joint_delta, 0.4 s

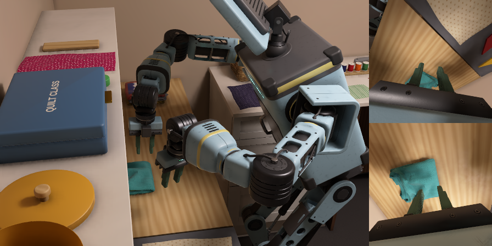R joints 124 12 -107 83 98 -74 -22, 542 -19 125, 7 2 -100, -100 -1 -7, 34. L joints 119 53 -92 117 88 -78 2, 480 212 162, 16 -14 -98, 88 48 7, 34. Torso joints 420. Base. Camera 601 1244 990, -13 -85 -52, -99 16 -1

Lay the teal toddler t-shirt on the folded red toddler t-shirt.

R497491500505503491512500 L498529504532511491518500
